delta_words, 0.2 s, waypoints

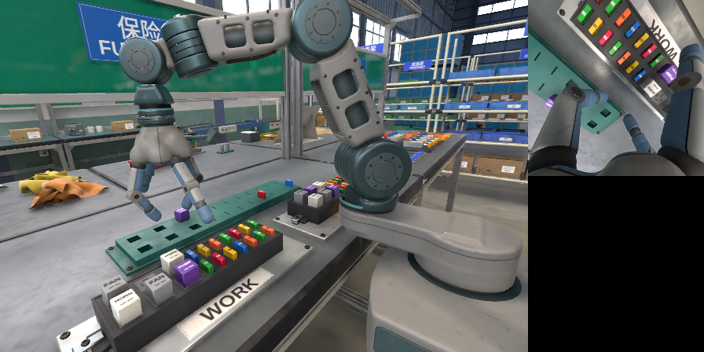R -191 194 461, 0 100 -1, -67 0 -74, 44, tips 0 -32 157, 122 0 140, 0 32 157, -123 0 138. Base. Camera 326, -1 29 96, 100 4 0

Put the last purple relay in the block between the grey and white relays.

R left 14 away 51 tipaway 0 close 2t500501500i502500499m500500501r500500500 B500500500
